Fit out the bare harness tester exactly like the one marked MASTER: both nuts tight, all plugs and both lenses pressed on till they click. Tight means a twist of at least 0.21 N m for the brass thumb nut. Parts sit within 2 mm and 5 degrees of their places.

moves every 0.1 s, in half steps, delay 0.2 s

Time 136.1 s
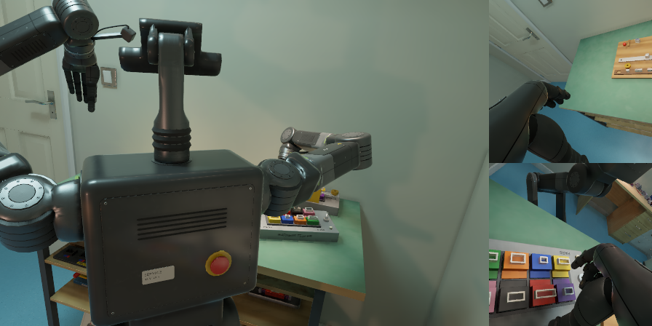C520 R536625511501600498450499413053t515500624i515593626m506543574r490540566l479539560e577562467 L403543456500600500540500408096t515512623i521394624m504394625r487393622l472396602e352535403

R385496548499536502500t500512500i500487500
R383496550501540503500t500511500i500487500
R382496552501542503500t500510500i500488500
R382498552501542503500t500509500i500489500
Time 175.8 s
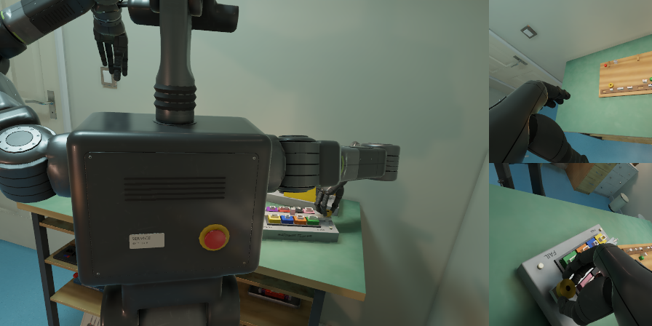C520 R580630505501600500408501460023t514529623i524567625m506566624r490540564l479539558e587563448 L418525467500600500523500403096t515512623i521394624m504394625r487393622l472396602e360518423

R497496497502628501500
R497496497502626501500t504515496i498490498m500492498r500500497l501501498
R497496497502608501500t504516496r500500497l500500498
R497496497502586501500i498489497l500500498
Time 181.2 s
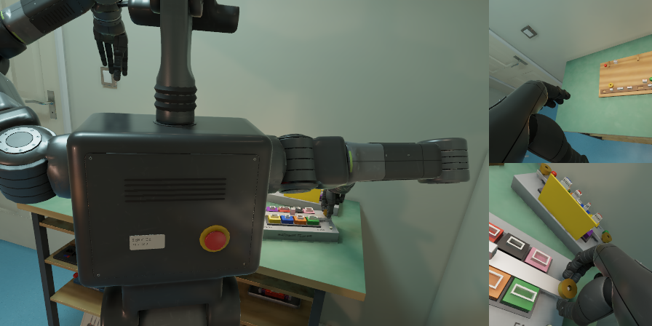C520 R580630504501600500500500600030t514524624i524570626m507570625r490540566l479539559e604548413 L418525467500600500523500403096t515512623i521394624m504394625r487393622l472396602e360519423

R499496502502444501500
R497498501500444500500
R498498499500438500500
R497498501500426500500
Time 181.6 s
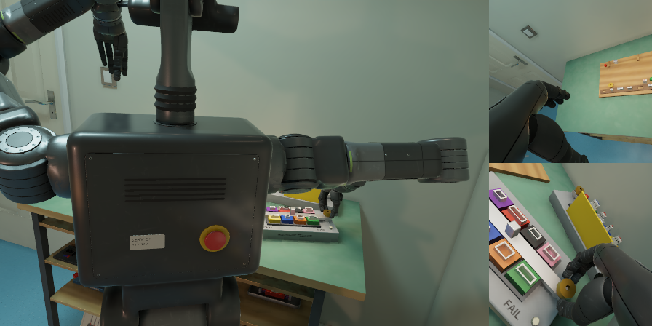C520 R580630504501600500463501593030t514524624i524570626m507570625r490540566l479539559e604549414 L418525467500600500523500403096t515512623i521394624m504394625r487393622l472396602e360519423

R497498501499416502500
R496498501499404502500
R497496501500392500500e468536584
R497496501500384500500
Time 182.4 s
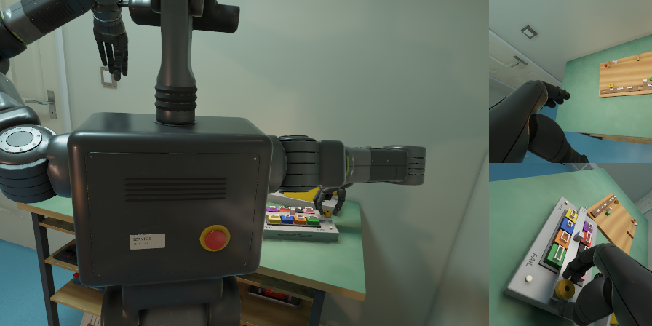C520 R580630505500600500400500494030t514524624i524570626m507570625r490540566l479539559e595560437 L418525467500600500523500403096t515512623i521394624m504394625r487393622l472396602e360518423

R499498497499428497500t501506499i500497499
R501498498499468497500t500503500i500497500
R501498496499508497500t500503500i500498500e502494501
R501498496501550498500t500509498i499495499m499496499r500500498l500500498
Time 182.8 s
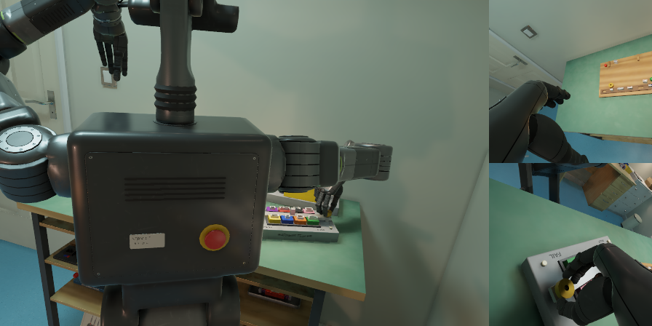C520 R580630505499600500426499433028t515525624i524568625m507569625r490540566l479539559e583564452 L418525467500600500523500403096t515512623i521394624m504394625r487393622l472396602e360518423

R501498496501588498500t501515496i499492498m499493498r500500497
R501498496501610498500t503517495i499492498l501500497
R499498496500618500500t504517495i499491498m500494498r500500497
R498496495502622501500i499491497r500500497l501501498
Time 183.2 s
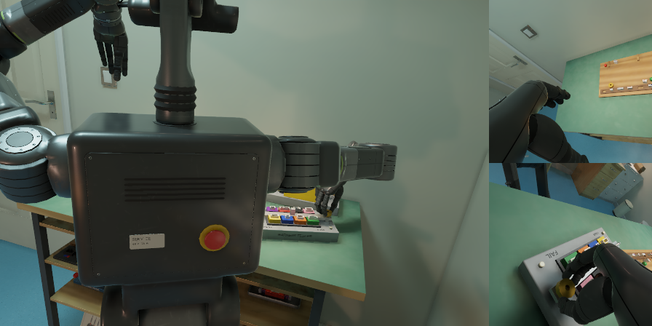C520 R580630505500600500411500454023t513528624i524566625m506566625r490540564l479539558e588563447 L418525467500600500523500403096t515512623i521394624m504394625r487393622l472396602e360518423

R498496495502622501500t504518495i498489497m500493498l500500498
R498496495502614501500t505517495i498490497m500494498r500500497l500500498
R498498495502602501500t505516496i498491498l500500498
R497498497502592501500t505513496i499492498m500496498r500501497l500501498
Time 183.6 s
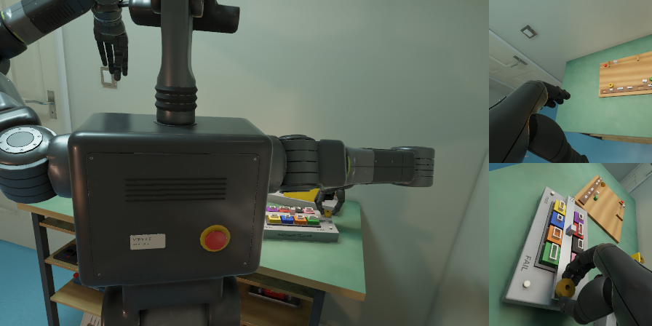C520 R581630505501600500406501533021t513529624i524565625m506565624r490540561l479540555e600557428 L418525467500600500523500403096t515512623i521394624m504394625r487393622l472396602e360519423

R495498496502580501500t504512497i499493498m500497499l500501498
R495498496502566501500t504510497l500501498
R494498498500558500500m500497499r499501498
R494498498500554500500t504510498l500501499e503494486
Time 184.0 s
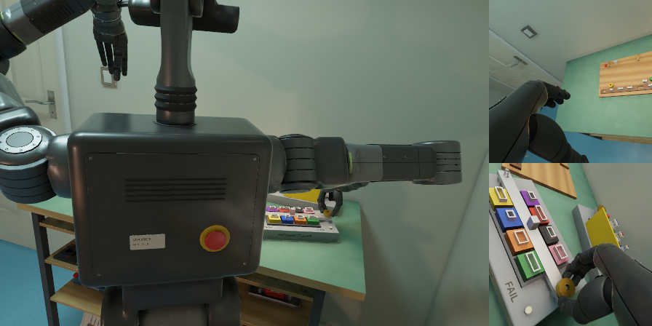C520 R581630504501600500444501583022t514529624i524566625m506565624r490541558l479541553e603550416 L418525467500600500523500403096t515512623i521394624m504394625r487393622l472396602e360519423

R492496497500556500500t504511497
R492496497502556501500t504514497i499491498m500495499r500502499
R492498499502558501500t504515496
R494498500500558500500m500495498
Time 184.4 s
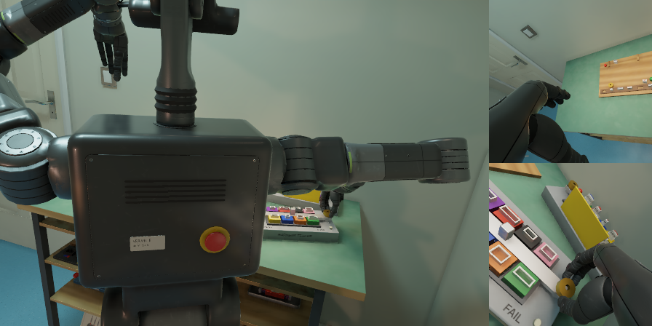C520 R581630504500600499480501598022t515529624i523566625m506565624r490542556l478542551e604549413 L418525467500600500523500403096t515512623i521394624m504394625r487393622l472396602e360519423

R492498499500568500500t504512497i499492498m500496498
R493498502501584498500t503510498m500497499
R493498502501600498500t503507498i499493498m500498499
R492498504501612498500e481540572
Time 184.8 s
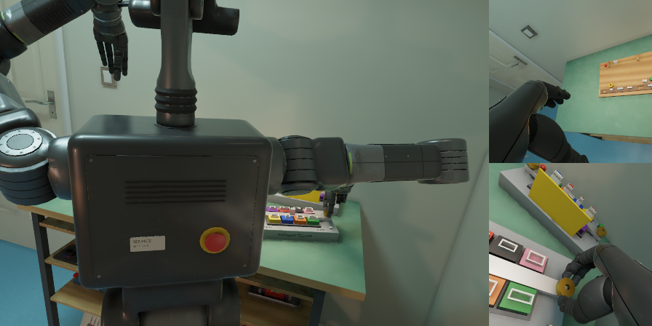C520 R581630504500600499521501598021t515529624i524567625m506565625r490543556l478542551e604549414 L418525467500600500523500403096t515512623i521394624m504394625r487393622l472396602e360519423

R492498504503618499500i499494499
R494496504501618498500
R494498504501620498500t504513497i499492498m500496499e453544591
R496496505501620498500t504514496
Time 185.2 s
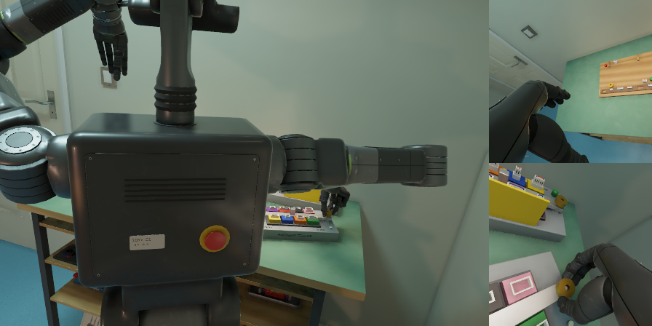C520 R580630504499600500581501559023t515528624i524566625m506565624r490543556l478542551e600556426 L418524467500600500523500403096t515512623i521394624m504394625r487393622l472396602e360518423

R496496505501620498500i499491497
R499498504500620500500t505513497i499492498
R499498504500610500500t503508498i499495499m500498499e452524557
R499496504499584497500t501502500i500499500m500499500
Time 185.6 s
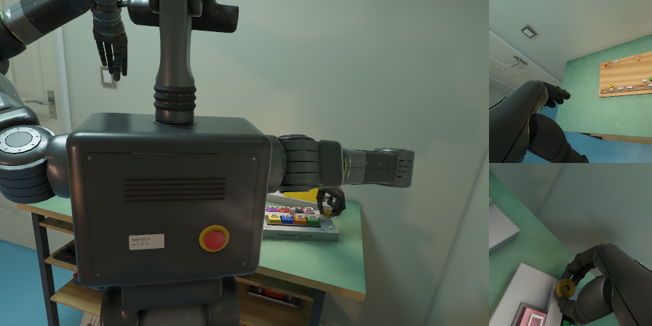C520 R580630504500600500598500481022t514528624i524565625m506565625r490543556l478542551e591564442 L418525467500600500523500403096t515512623i521394624m504394625r487393622l472396602e360518423

R499496502499554497500t500499500i500501500m500501500
R499496502501526498500t500498500i500501500m500501500
Rt501498500i500502500m500501500
Rt501498500i500502500m500502500
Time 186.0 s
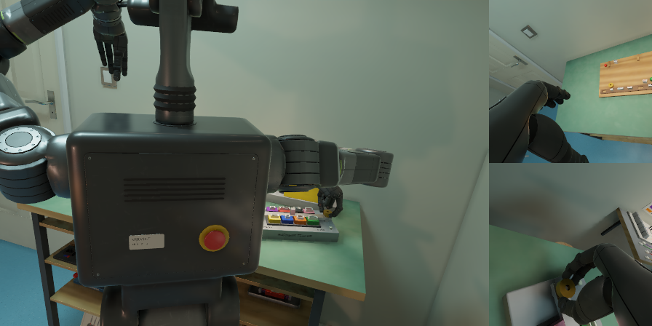C520 R580630505500600499571499430024t514527624i524567626m506566625r490543556l478542551e584568450 L418525467500600500523500403096t515512623i521394624m504394625r487393622l472396602e360518423

hold
Rt500499500m500501499
R499498497500488500500i500501500r500499501l500500501
R499498497500472500500t500499500r500498504l501498502
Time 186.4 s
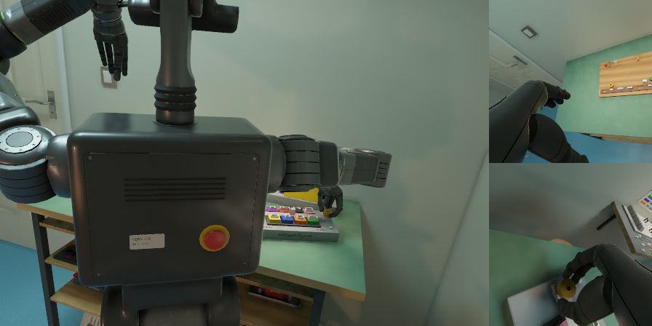C520 R580630505501600500568499427029t515525624i524569626m506569625r490543556l478542551e584568451 L418525467500600500523500403096t515512623i521394624m504394625r487393622l472396602e360518423

R499498497500442500500m500500501
R499496497500410500500m500500501r500499504l500499503
R499496496500390500500l500500503
R499496496500382500500r500500502
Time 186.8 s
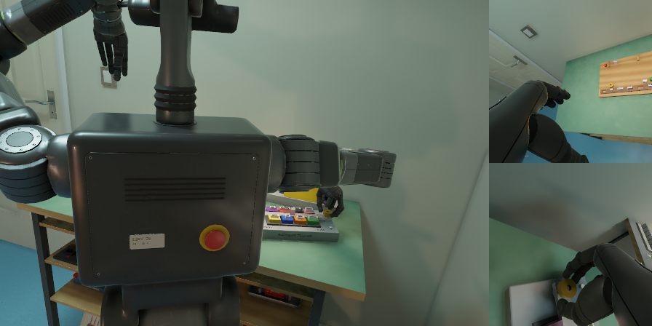C520 R580630505500600500586500448030t514524624i524570626m506569625r490541559l479540553e586567449 L418525467500600500523500403096t515512623i521394624m504394625r487393622l472396602e360518423

R499498496500382500500r500500502
R497498497500380500500r500500502l500500502
R497498497499382502500m500501500r500499503
R499496497501382503500r500499503
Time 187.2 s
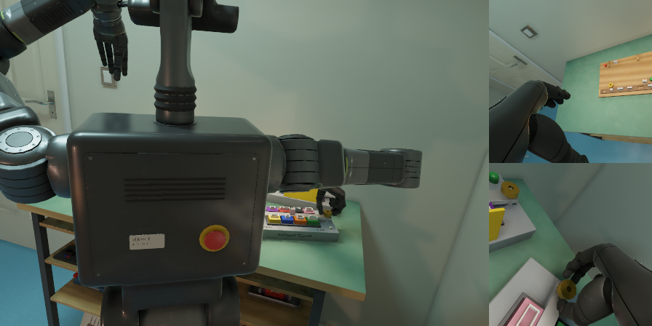C520 R580630505501600500597499526030t514524624i524570626m506569625r490541562l478540556e595562436 L418525467500600500523500403096t515512623i521394624m504394625r487393622l472396602e360518423

R501496498501386503500r500500502l500500502
R501496498502392501500r500500502
R501496498502406501500
R503498499502422501500l501499501
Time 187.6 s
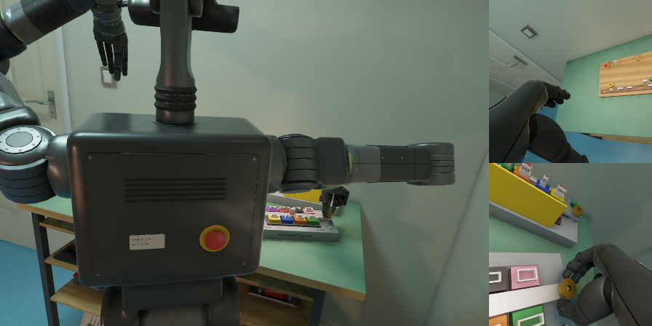C520 R580630504500600499549501587031t514524624i524570626m506570625r490540565l478540558e602553420 L418525467500600500523500403096t515512623i521394624m504394625r487393622l472396602e360518423

R502498501501436503500e506496483
R501498503499442502500
R501494503500444500500
R500498500500444500500
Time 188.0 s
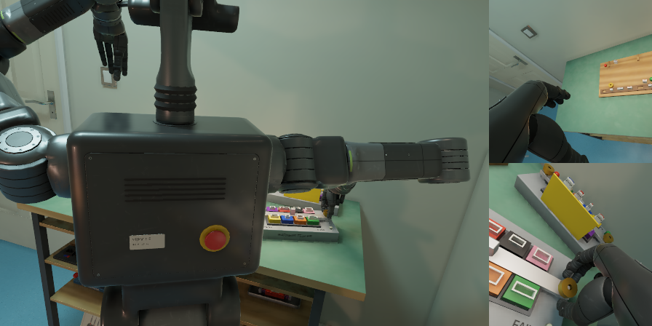C520 R580630504500600499498501600031t514524624i524570626m506570625r490540566l479539559e604549413 L418525467500600500523500403096t515512623i521394624m504394625r487393622l472396602e360518423

R499498502502444501500
R499498502502444501500
R498498499500442500500
R498496499500432500500
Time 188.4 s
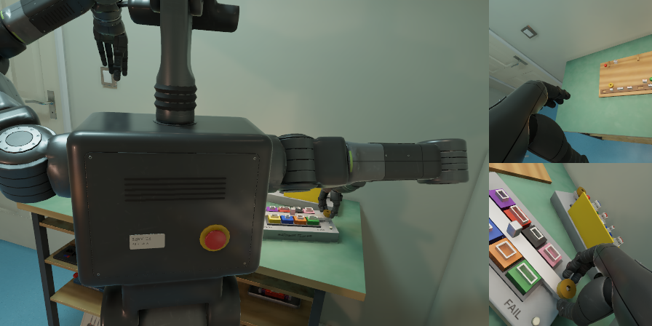C520 R580630504500600500461500592031t514524624i524570626m506570625r490540566l479539559e604549413 L418525467500600500523500403096t515512623i521394624m504394625r487393622l472396602e360518423

R497496501500420500500
R497496501500410500500
R496498501500398500500
R497498501500386500500
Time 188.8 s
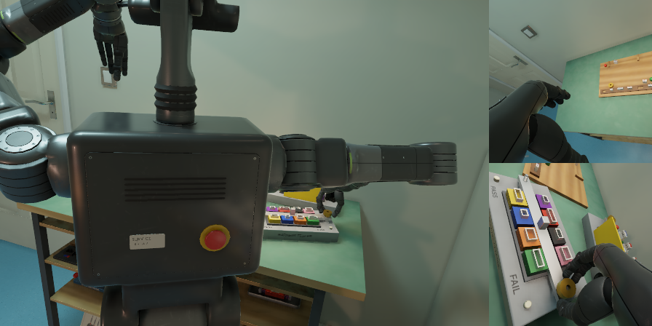C520 R580630504500600500423501563031t514524624i524570626m506570625r490540566l479539559e603552419 L418525467500600500523500403096t515512623i521394624m504394625r487393622l472396602e360518423

R497498501500382500500
R497498501500380500500
R498498499498382499500
R498498499499390497500t501503500i500496500m500496500e433514589
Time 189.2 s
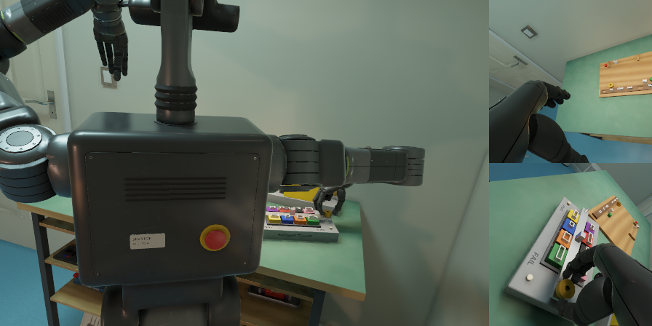C520 R580630505500600501400500491031t514524624i524570626m506570625r490540566l479539559e596560435 L418525467500600500523500403096t515512623i521394624m504394625r487393622l472396602e360518423

R499498497499416497500i499497500m500498500
R501496498499452497500t501500500i500498500m500499500
R501498496499492497500t500500501i500498500m500499500
R499498496499532497500t500506499i500495499m500496499r500500499l500500499
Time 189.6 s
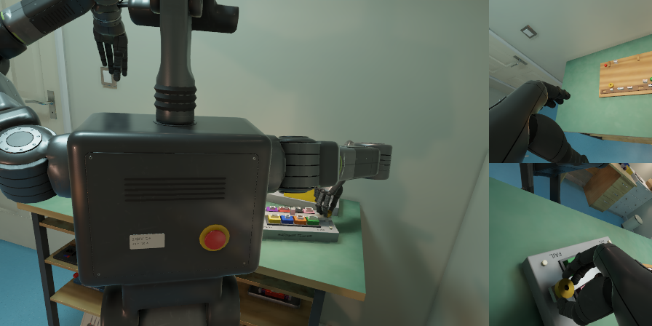C520 R580630505499600500426499432027t515526624i524568626m506568625r490540566l479539559e584564451 L418525467500600500523500403096t515512623i521394624m504394625r487393622l472396602e360519423

R501500496499574497500t501511497i499493498m500494498r500500497l500500497
R501498498501602498500t501512497m500495498l501500497
R501496498503616499500t501508498r500500497
R499496497502620501500t501510498i499494499m500496499r500500497l501501498
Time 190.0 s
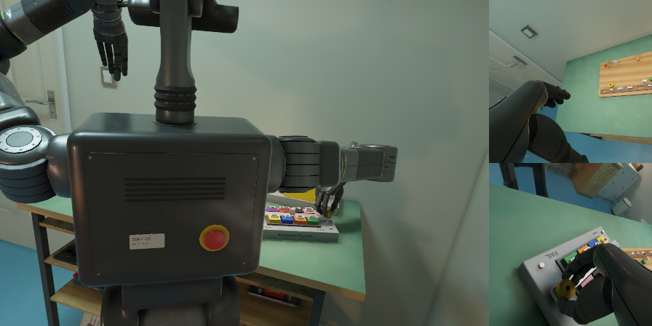C520 R580630505500600500410500456023t515528624i524566625m506566625r490540564l479539558e586564449 L418525467500600500523500403096t515512623i521394624m504394625r487393622l472396602e360518423

R499496497502620501500t502512497i499492498m500494498l500500498
R499496497502618501500t502515496r500500497l500500498
R499496497502608501500i498492498m500493498r500500497l500500498
R499498497502598501500t503513496i498493498m500494498l500501498
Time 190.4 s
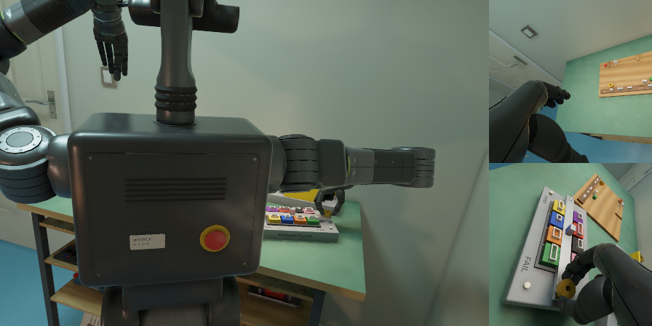C520 R580630505501600499406501534022t514528624i524565625m506565625r490540561l479540555e599559430 L418525467500600500523500403096t515512623i521394624m504394625r487393622l472396602e360519423

R497498497502584501500t503511497m500495498r500501497l500501498
R497496497502570501500t503510497i499494498l500501498
R496496499500558500500e507488475
R496498499500554500500r499501499l500501499
